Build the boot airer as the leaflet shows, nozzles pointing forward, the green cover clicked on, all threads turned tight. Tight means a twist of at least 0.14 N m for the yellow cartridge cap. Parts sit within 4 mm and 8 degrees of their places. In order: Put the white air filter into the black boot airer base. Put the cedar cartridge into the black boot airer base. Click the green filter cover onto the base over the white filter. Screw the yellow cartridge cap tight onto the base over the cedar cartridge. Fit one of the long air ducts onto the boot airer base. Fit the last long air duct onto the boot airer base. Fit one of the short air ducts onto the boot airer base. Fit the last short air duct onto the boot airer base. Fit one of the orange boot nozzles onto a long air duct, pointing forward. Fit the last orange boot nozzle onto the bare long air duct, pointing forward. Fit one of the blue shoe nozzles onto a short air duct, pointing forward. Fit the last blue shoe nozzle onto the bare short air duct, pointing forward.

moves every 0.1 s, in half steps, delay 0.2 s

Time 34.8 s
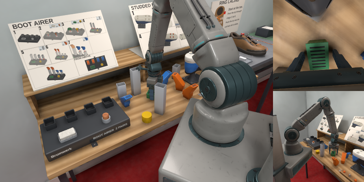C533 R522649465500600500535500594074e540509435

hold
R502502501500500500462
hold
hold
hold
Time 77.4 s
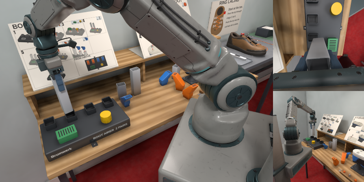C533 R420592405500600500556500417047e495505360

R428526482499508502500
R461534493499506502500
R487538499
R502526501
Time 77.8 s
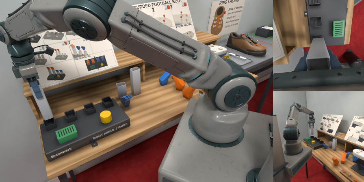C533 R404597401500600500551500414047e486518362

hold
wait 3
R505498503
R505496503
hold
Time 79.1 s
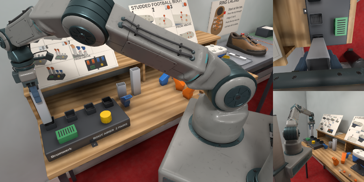C533 R404600401499600500551500414047e485519362

R508510506
R507512504
R505512503
R504512501
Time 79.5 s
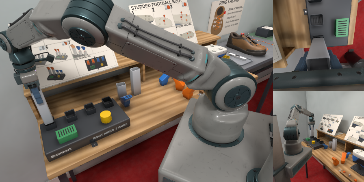C533 R404602402500600501551501414047e484520362

R504510501
R506510501
R506512501
R504512501
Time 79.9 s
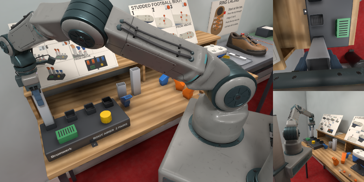C533 R404605402500600501551501414047e484521362

R504512501500500498500
R504512501
R504512501e478544495
R506512501
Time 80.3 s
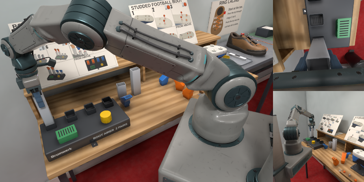C533 R404607402500600500551500414047e483522362

R506512501
R504512501
R504510501
R504512501
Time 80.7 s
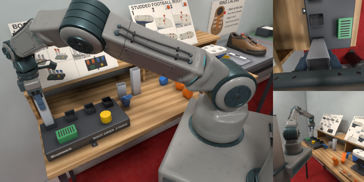C533 R404610402500600501551500414047e482524361

R504500501
hold
hold
hold
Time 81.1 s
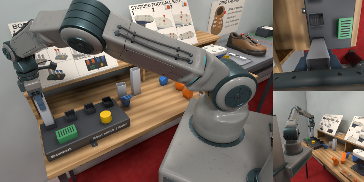C533 R404610402501600501551500414047e482524361

hold
hold
R506502501500500500512
hold
hold
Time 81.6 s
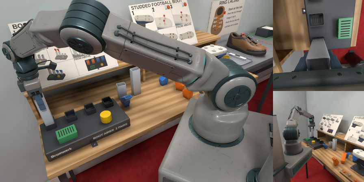C533 R404610402500600501551500414049e482524361

hold
hold
R505484503
R505462503
R505432503500498502500
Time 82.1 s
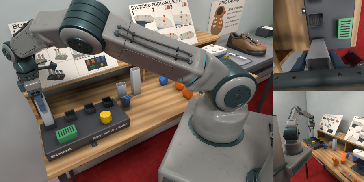C533 R405610402501600501551500414059e482524361

R506410501500494502513
R509412502500490500500
R512430507500484500500
R528458522500476500500
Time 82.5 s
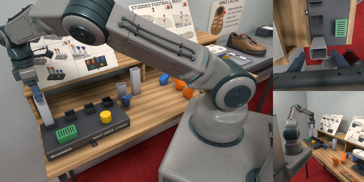C533 R405593402500600501554501416072e486517362

R550474540500468500500
R573488557500464500500
R585496565500462502500
R590504569500460502500
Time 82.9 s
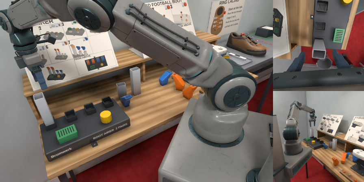C533 R413587409500600501570501429072e492509365

R592508571500460500500
R593512573500460500500e514486524
R593512575500462500500
R593512575500462500500
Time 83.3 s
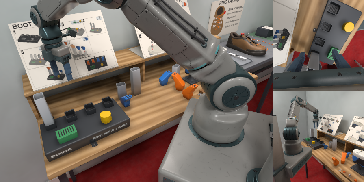C533 R429588421500600501585501448072e498501369

R593512573500460500500
R593514575500460500500
R595512572500462500500
R595512572500462500500
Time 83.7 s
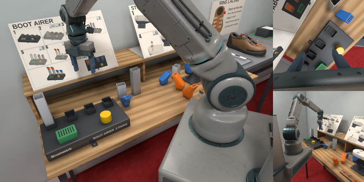C533 R449590437499600500597501477072e508494378

R593512573500460500500
R593514575500460500500
R591514575500462500500
R593514573500462500500
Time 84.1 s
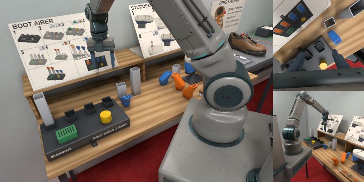C533 R466592450499600500600501501072e513492386

R593516573500460500500
R592518571500460500500
R590520569500460500500
R575524559500464500500
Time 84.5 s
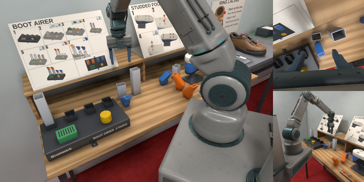C533 R486596466499600500595501531072e521491399

R553528543500472500500
R528536524500482500500
R512546509500488500500
R504540501
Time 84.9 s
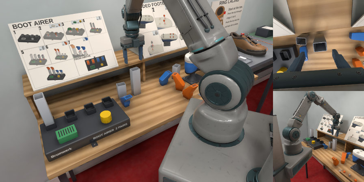C533 R498601475500600499587501550072e524494407

R502522501
R502506501
hold
hold
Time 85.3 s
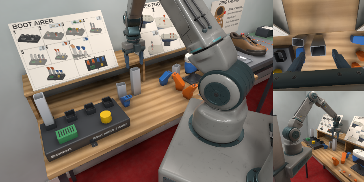C533 R498606475500600499585501552072e523496409

hold
hold
R502504501
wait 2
R502502501
hold
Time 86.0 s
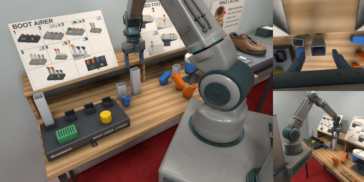C533 R498606475500600499585501552072e523496409

hold
R502518501502502500500
R502534500502504500500e466514487
R502544500
R502542501
R504542501
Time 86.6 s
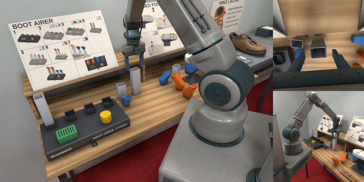C533 R497611475500600500586500550072e521498410

R504542501
R502540500
R502536501
R502524501
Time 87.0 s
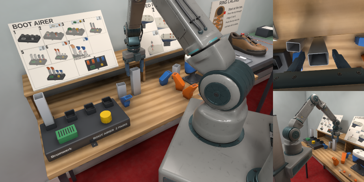C533 R498618475500600500586500550072e519501413

hold
R502502501
hold
hold
R502502501500500500462
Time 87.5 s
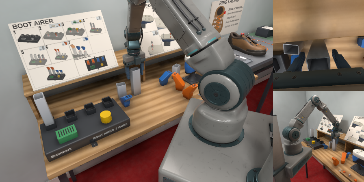C533 R498622475500600500586500550072e518503415

hold
hold
hold
hold
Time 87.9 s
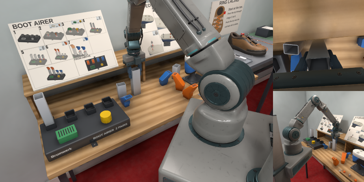C533 R498622475500600500586500550047e518503414

hold
R504478501500496500500
R504450501500492500500
R504416501500480500500
R502396500500468500500
R497390497500460500500
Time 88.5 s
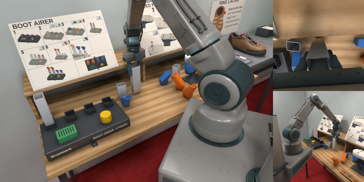C533 R498613474500600500583500556047e521498411

R489400490500458500500
R474420477500458500500
R461440464498458500500
R443464450498460500500
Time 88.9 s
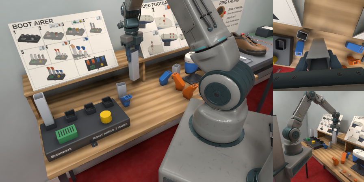C533 R496594473500600501566499575047e527491405

R429482441500460500500
R418500431500460500500
R413506426500460500500
R413508424498460500500
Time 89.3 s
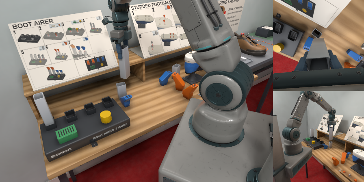C533 R480587460500600500539499592047e528487397

R413508424499460502500
R413508426500460502500
R413508426500460502500
R413508424500460500500e438528471
